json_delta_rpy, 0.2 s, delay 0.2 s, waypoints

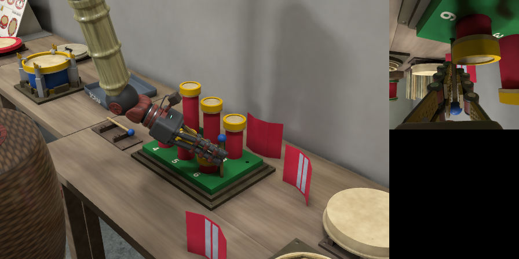R 582 -112 109, 61 -63 -49, 72 70 0, 7. Base. Camera 12 -890 732, 47 73 -50, 83 -55 -2

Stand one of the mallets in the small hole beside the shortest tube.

{"arm": {"position": {"x": 0.8, "y": 0.7, "z": 0.1}, "rotation": {"roll": 0.0, "pitch": -0.1, "yaw": 0.0}, "grip": 0.12}, "base": {"forward": 0.6, "left": 0.2, "turn_left": 0.0}}
